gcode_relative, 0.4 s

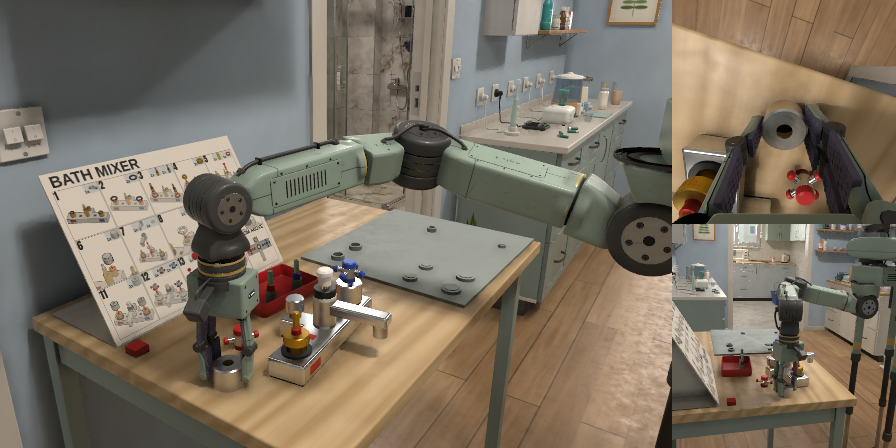R 767 287 31, 0 0 -100, 100 8 0, 45. Base. Camera 366 866 495, 35 -87 -34, -93 -38 0

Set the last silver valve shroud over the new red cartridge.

G91 G1 X-11.7 Y-9.1 Z73.1 A0.0 B0.0 C0.0 S35.8
